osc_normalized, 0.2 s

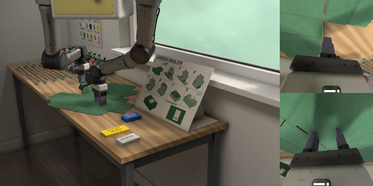R 277 138 795, 0 0 -100, 62 78 0, 50. L 410 320 865, 0 0 -100, 18 98 0, 0. Base. Camera -1323 -676 1421, 89 32 -31, 33 -94 -3

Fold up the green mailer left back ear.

[0.000, 0.000, 0.000, 0.000, 0.000, 0.000, -0.06, 0.003, -0.058, 0.049, 0.000, 0.000, 0.000, 0.36, 0.000, 0.000, 0.000]
